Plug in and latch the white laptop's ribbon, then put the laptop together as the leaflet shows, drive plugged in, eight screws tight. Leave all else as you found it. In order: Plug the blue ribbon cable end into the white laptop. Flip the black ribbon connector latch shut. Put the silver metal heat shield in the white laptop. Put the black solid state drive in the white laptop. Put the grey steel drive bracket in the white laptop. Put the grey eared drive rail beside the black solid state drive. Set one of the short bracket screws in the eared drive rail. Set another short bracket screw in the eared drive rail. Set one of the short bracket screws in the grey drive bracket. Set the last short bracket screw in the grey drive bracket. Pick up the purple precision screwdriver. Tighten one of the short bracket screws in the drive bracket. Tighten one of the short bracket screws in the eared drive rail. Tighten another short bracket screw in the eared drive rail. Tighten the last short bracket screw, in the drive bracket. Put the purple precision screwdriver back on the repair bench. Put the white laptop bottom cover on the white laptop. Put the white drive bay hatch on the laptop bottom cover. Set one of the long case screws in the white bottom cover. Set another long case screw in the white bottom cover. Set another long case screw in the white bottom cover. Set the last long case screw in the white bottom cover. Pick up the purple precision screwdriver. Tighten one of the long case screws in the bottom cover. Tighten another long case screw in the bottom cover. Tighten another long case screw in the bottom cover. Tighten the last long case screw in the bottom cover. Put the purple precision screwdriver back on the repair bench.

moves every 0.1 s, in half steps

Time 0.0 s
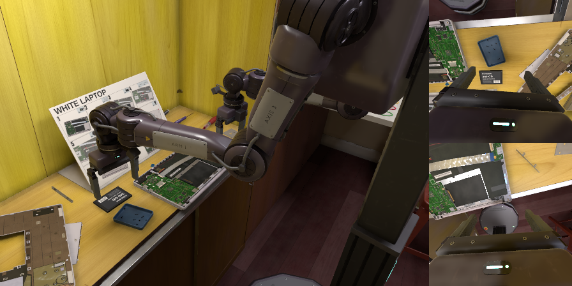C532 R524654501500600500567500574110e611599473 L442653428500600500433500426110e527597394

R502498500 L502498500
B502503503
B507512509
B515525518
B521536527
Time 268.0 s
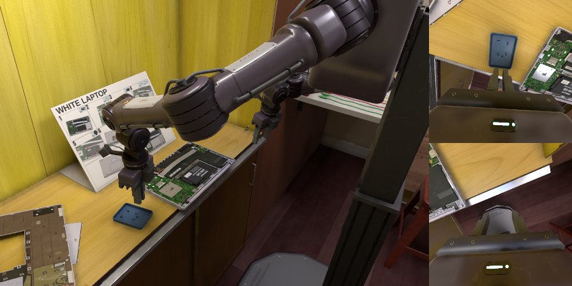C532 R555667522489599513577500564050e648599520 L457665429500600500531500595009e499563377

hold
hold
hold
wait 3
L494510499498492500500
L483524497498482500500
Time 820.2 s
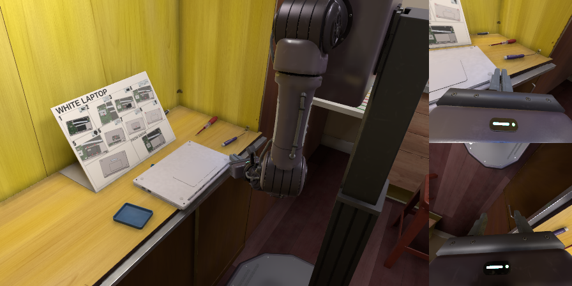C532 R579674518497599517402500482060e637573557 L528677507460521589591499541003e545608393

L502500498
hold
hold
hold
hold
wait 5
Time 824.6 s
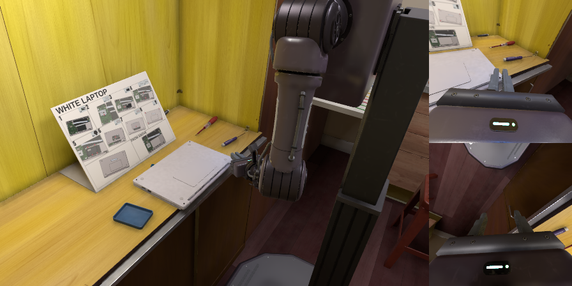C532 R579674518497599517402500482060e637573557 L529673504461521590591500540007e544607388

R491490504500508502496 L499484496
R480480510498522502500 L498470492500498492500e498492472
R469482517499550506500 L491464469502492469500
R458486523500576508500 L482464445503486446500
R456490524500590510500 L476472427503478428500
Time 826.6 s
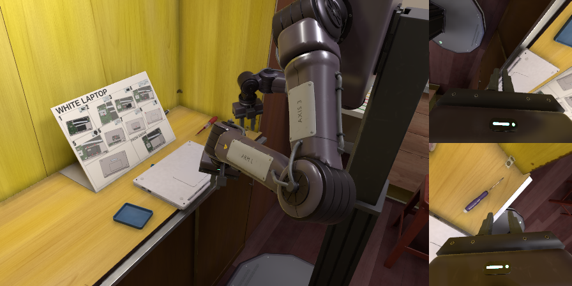C532 R543667540511598515598487514032e622607506 L510659439491596527401489506007e546582348

R464496522511594512500 L483490428482442473500
R461496527511592512500 L486490442486460483500
R461500527510584510500 L491494457492476490500
R464506524510572508500 L494496473
R477512519508552507500 L499498486500498498500
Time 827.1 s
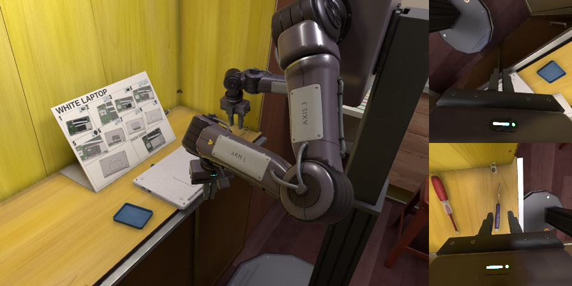C532 R533667547515598515580497440032e612608513 L506657426496599517402500480007e548584350

R492516512505530505500
R501516506503514503500
L502498500
hold
L502500500
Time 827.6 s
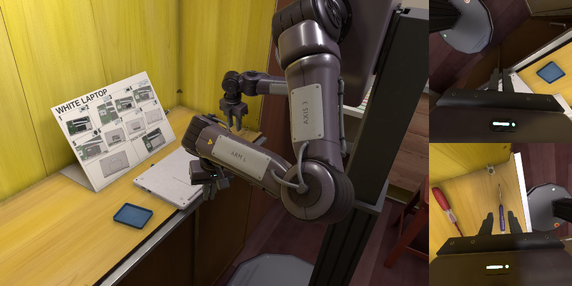C532 R532670548514598515573500432032e611608514 L506657426496599517402500480007e548584350

R502498500500500500500
hold
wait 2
L503498503
R502498502
hold
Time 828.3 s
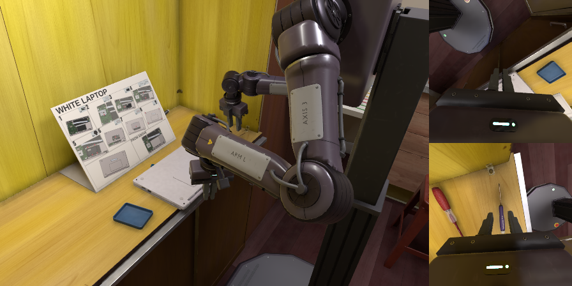C532 R532670548514598515573500432032e611608514 L506657426496599517402500480007e547584350

L504500499
hold
hold
hold
R502500500
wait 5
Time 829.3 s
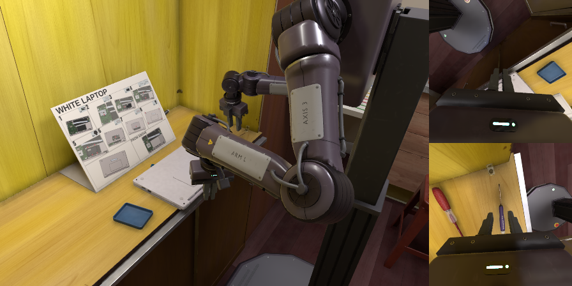C532 R532670548514598515573500432032e611608514 L506657426496599517402500480007e548584350

R504512501
R506528501
R507542503
R507546503
R507542505
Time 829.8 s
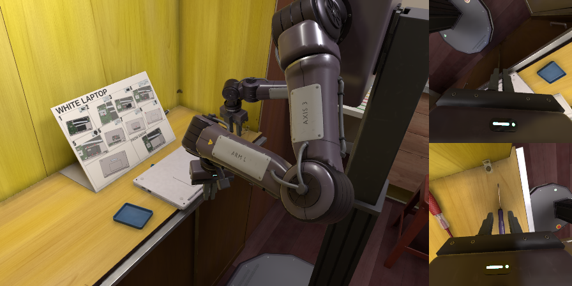C532 R533679549515598515573500432032e610608515 L506657426496599517402500480007e548584350

R507536505
R505526503
R505516503
hold
hold
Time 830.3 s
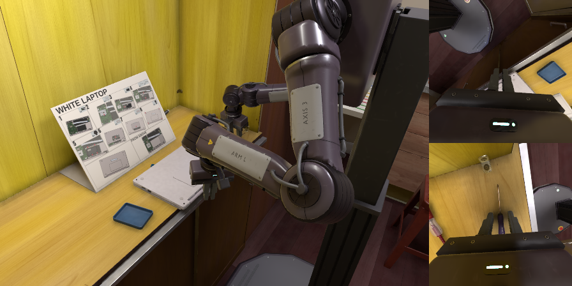C532 R534684550514598515573500432032e610608515 L506657426496599517402500480007e548584350

R502500500500502502491
hold
R502500500500500500500
hold
R500500500500500500491
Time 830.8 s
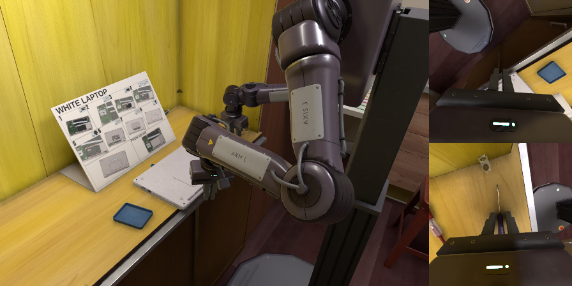C532 R534685550514598515573500432016e610608515 L506657426496599517402500480007e548584350

hold
R502500500500500500494
hold
hold
hold
R502484500500500502495 L497494517502504500529e474504503
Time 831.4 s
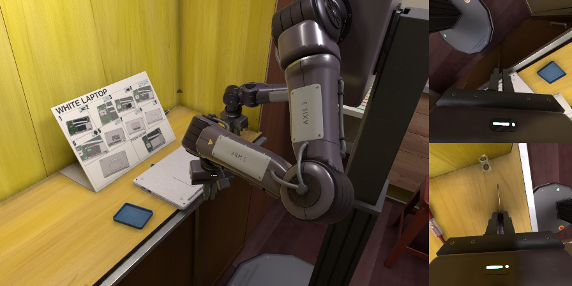C532 R534685550514598515573500432012e610608515 L506657426496599517402500480007e548584350

R499470494499498504500 L495486536502514502500e441504502
R488462480497498513500 L491480553508542507500e416492499
R476460462494498522500 L489478564515572511500e424492506
R469466451492496528500 L491476563518590517500
R466476448491494533500 L493476563521596520500
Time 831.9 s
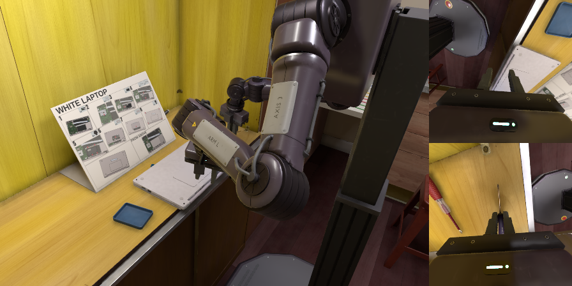C532 R528675541496599510574510434012e615608508 L503652442500596529407489536036e530584351

R466482448491494535500e520500451 L493478561524598526500
R469484451491496535500 L492478557527596529500
R470486453491496533500 L493478555527594533500
R470486455491494533500 L493478555528594537500
R470484457491494535500 L493478555529590541500e480502512
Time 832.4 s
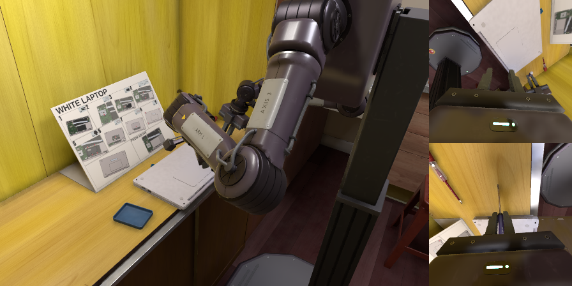C532 R519671528465594501571528436012e620607493 L501646458508587548477454586036e521582354

R472484455491496535500 L493478555530588545500e483504514
R472484455491496535500 L494478557533586548500e481504514
R472482455491496535500 L492478559534584552500e477506517
R470480453491496535500 L493480561534578554500e478512523
R469480449491494533500 L495486562532570553500
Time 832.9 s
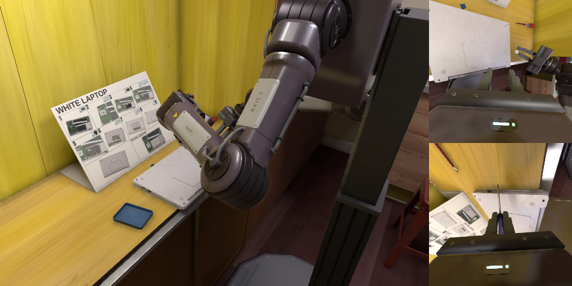C532 R510666515437577492562544435012e622604480 L498641474514575565562442553036e516584359

R471480449492494530500e506492482 L498496558526554544500
R471480451494496528500e515494501 L503504551519538531500
R476482454494498522500e517498513 L506510536510520518500
R480486461495498515500e509500506 L507512523
R486488470498498509500 L506510509
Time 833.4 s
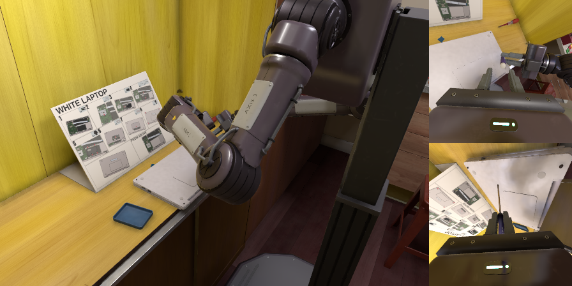C532 R503662503423562487554553435012e624603479 L499643484516570570583452529036e514589366

R491492477 L502502502500500500500
R496496489
hold
hold
hold
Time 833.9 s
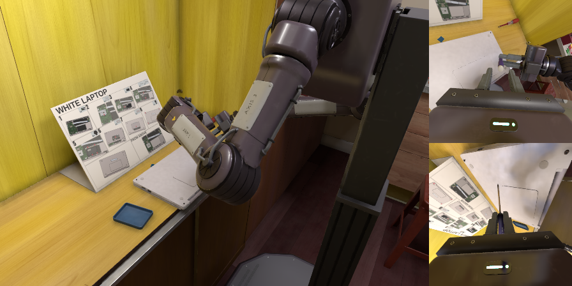C532 R502661501423562486554553435012e624603478 L499643484516570570583452529036e514589366

hold
L507512513
L508526527
L510536539
L512540545502500500500
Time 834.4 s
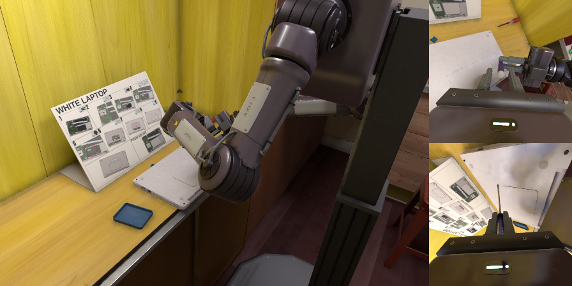C532 R502661501423562486554553435012e624603478 L500648489516570570583452529036e514592371

L512538538
L509530531500500500500
L508520521
L505512515
hold
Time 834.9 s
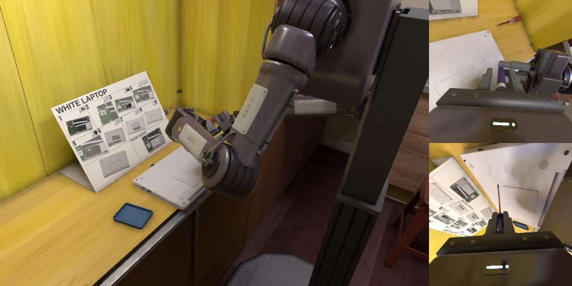C532 R502661501423562486554553435012e624603478 L502656497517569570582451529036e515597378

hold
hold
L502500500500500500464
hold
hold
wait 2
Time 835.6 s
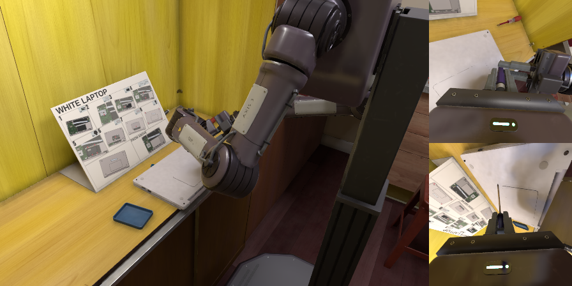C532 R502661501423562486554553435012e624603478 L502656497517569570582451528017e515597379

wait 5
R504498499500500500520
hold
hold
R502498502
R502498502
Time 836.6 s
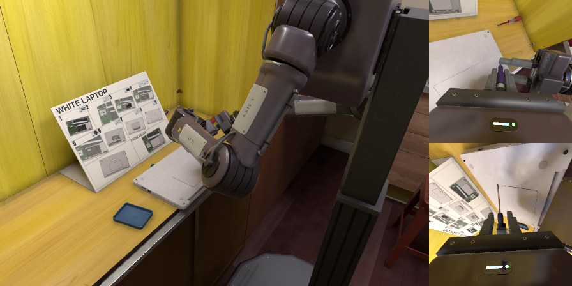C532 R502661501423562486554553435032e624603478 L502656497517569570582451529015e515597379

hold
R508494500
R519486502
R528478504
R536472507
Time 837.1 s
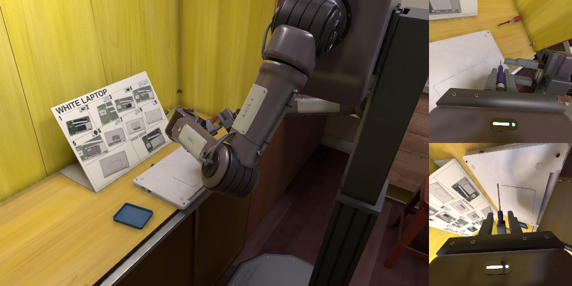C532 R505658502423562486554553435032e627602477 L502656497517569570582451529015e515597379

R534474507
R526480505
R515488503
hold
hold
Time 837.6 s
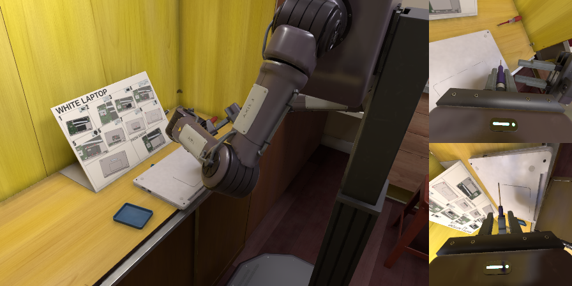C532 R510654503423562486554553435032e632600476 L502656497517569570582451529015e515597379

R502500500
hold
R511502502 L501492496497494495500
R526504507504498499500 L499480486491484486500
R546510513522484495500 L495478468480466474500
R563516517545466488500 L490482451471446459500
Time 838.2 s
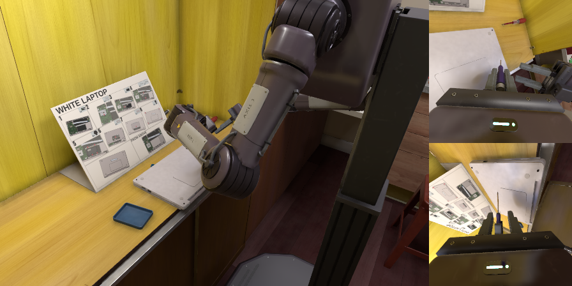C532 R515655504425564487558556441032e636599477 L501653494515573567572445543015e516596377

R574522519561450479500 L487490441465432450500e514502491
R572520519568438475500 L487496439462424447500e514506499
R568518520568432473500 L486498444462418449500e509508506
R565518519563428470500 L486498446463416453500
R563518517555426468500 L487498448465416458500
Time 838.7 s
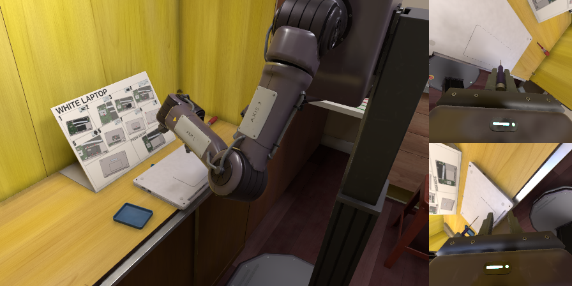C532 R534661509448585495583552521032e649595498 L497652478511586549494451587015e519597376

R561516518548424467500 L487500450465416462500
R563516517542424468500 L488498453469414468500e477492507
R565516517536426468500 L490498453469412472500e447470493
R565514517528434469500 L489498449468410474500e427452485
R558512514519446475500 L488496445469406478500e424442488
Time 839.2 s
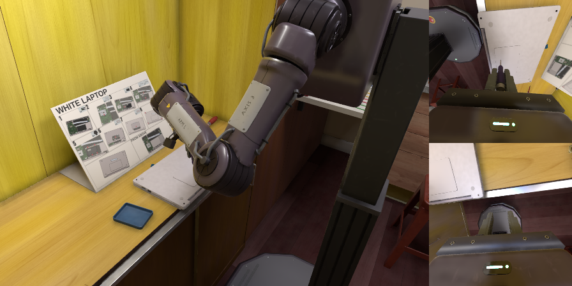C532 R550665514474597503558513581032e650592520 L493652466506595530426484565015e510592375

R550512512512462481500 L487496441470402482500e428440489
R539508508506482491500 L487498439473402487500e435438491
R528506504 L485498438474406491500e443440494
R512502499500500500500 L487500441479416496500e460450496
L489506449482432500500e472464496
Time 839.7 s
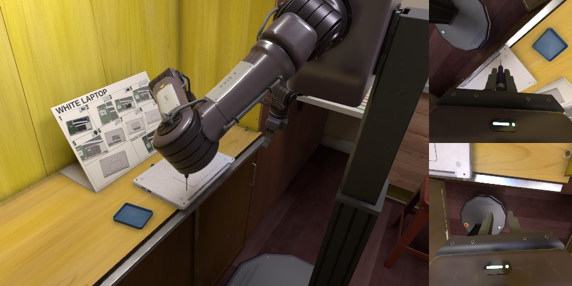C532 R560667517484599506538500593032e652588525 L489652448501600506403502476015e494576372

L493514467488456501500e482478502
L497518484494474499500e489488504
R502500500 Le495494503
hold
L504498499
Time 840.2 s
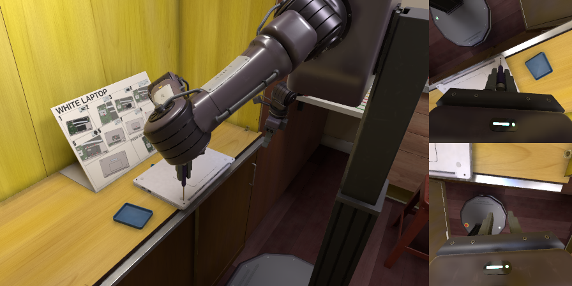C532 R560667517484599506538500592032e652588525 L487655444500600500411500455015e491572372

hold
hold
hold
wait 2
L503504497
L505510495e496494501
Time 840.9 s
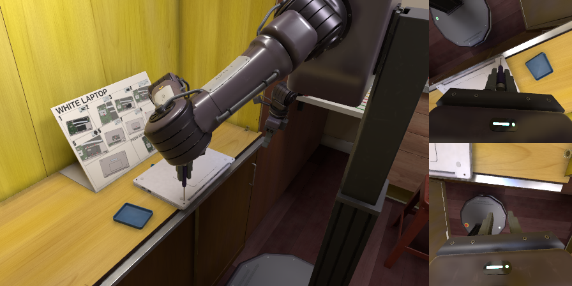C532 R560667517484599506538500592032e652588525 L488655444500600500411500455015e491572372

L503510497e492492502
L500506500e493492504
L500506502e493494506
L500506502e495496505
Le497498505
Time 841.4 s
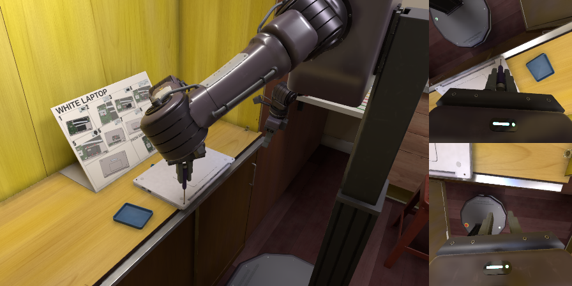C532 R560667516484599506538500592032e652588525 L488657444501600500411500455015e489570373

hold
hold
L500500500
L502498500e496492499
Le492488502
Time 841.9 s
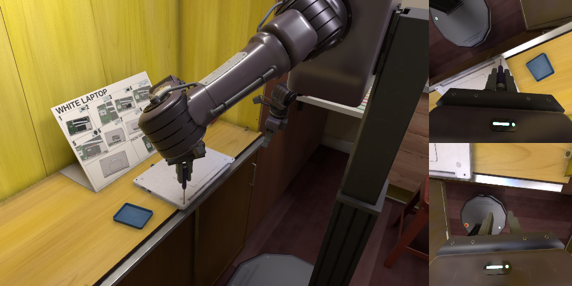C532 R560668517484599506538500592032e652588525 L488657444500600500411500455015e489569373

hold
L502502498
L502504500
L502506500
hold
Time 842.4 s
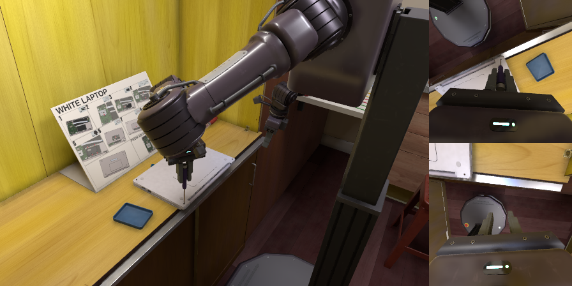C532 R560667516484598506538500592032e652588525 L488657444500600500411500455015e488568373

hold
L502500498
L502496498
hold
hold
L502502500
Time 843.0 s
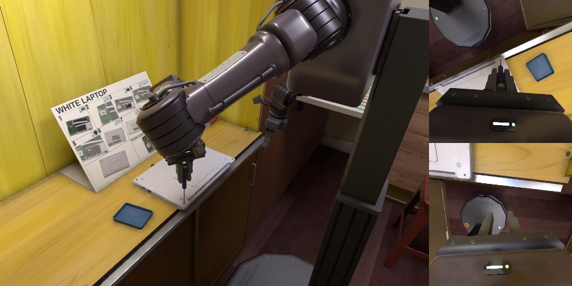C532 R560667516484599506538500592032e652588525 L488657444500600500411500455015e488568372

L500506500
hold
hold
hold
L502506498500542502500
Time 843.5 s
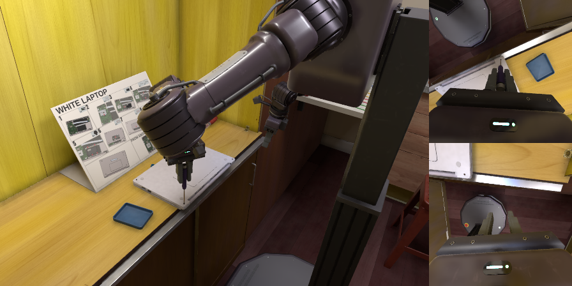C532 R560667516484599506538500592032e652588525 L488657444500600500409500459015e488568373

L502506498500584502500
L502506498500600500500
L502506498500602500500e491488504
L502506498500602500500
L502506498500602500500
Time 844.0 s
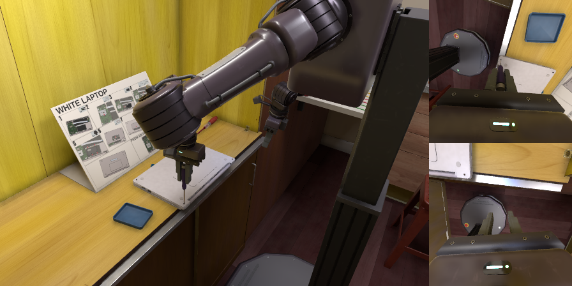C532 R560668517484599506538500592032e652588525 L488657443500600500413500548015e486566373

L502506498500602500500
L502506498502604500500
L502506498502604500500
L502506498500602502500
L502506500500602502500e491488506
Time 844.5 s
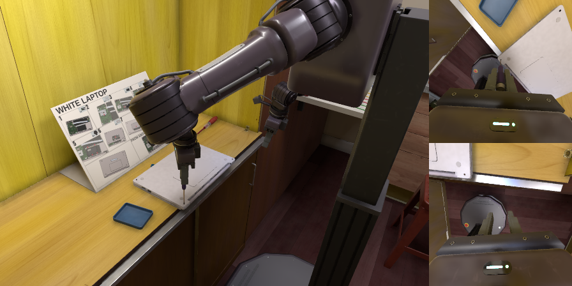C532 R560667516484598506538500592032e652588525 L488657443500600500489500599015e485563374

L502506500500602500500
L500506500500604500500
L502506498500604500500
L502506498502602500500
L502506498502602500500
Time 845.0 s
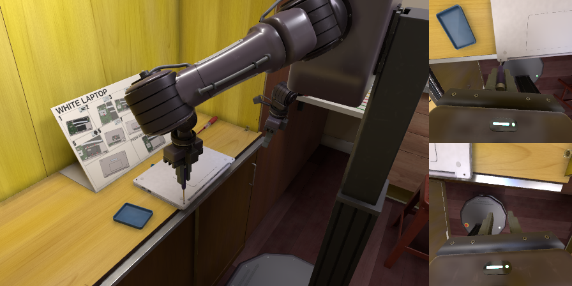C532 R560667517484599506538500592032e652588525 L487657443500600500575500566015e483560375

L502506500500604500500
L502506500500604500500
L502506500500602500500e491488508
L502506500500602500500
L502506500500604500500
